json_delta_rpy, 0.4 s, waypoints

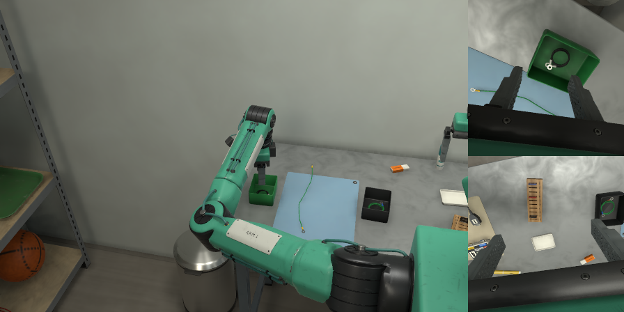R 548 3 310, 0 0 -100, 0 100 0, 110. L 616 557 115, -1 0 -100, 96 28 0, 59. Camera -522 286 1093, 76 24 -61, 26 -96 -6

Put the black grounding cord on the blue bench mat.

{"right": {"position": {"x": -0.1, "y": 0.1, "z": 0.0}, "rotation": {"roll": 0.1, "pitch": 0.0, "yaw": 0.0}}, "left": {"position": {"x": 29.8, "y": 3.0, "z": -20.8}, "rotation": {"roll": 0.1, "pitch": -0.1, "yaw": -12.6}}}
